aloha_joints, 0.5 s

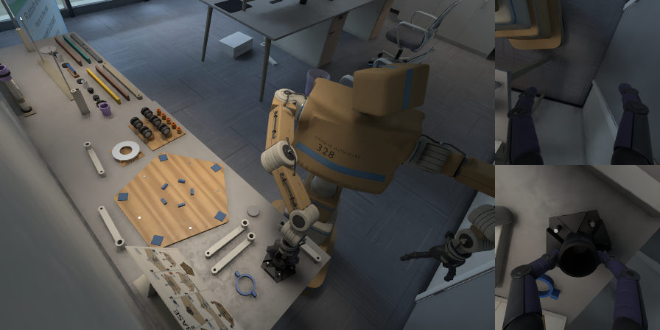R joints 94 -12 -124 54 -62 22 65, 451 -55 50, 0 0 -100, -10 99 0, 50, tips 0 -32 146, 0 34 146. L joints 131 66 -124 125 -83 14 56, 300 404 183, 0 0 -100, 0 100 0, 126, tips 0 75 146, 0 -74 147. Torso joints 501. Base. Camera 895 -87 1067, -61 -22 -76, -43 90 9
[2.279, 1.149, -2.162, 2.184, -1.455, 0.243, 0.970, 1.00, 0.000, 0.075, 0.146, 0.000, -0.074, 0.147, 1.647, -0.217, -2.165, 0.935, -1.085, 0.388, 1.133, 0.40, 0.000, -0.032, 0.146, 0.000, 0.034, 0.146, 0.501, 0.000, 0.000, 0.000]

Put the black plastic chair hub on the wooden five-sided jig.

[2.279, 1.148, -2.162, 2.185, -1.455, 0.243, 0.972, 1.00, 0.000, 0.075, 0.146, 0.000, -0.074, 0.147, 1.829, 0.071, -2.019, 1.324, -1.200, 0.328, 1.163, 0.28, 0.000, -0.005, 0.137, 0.000, -0.007, 0.130, 0.501, 0.000, 0.000, 0.000]
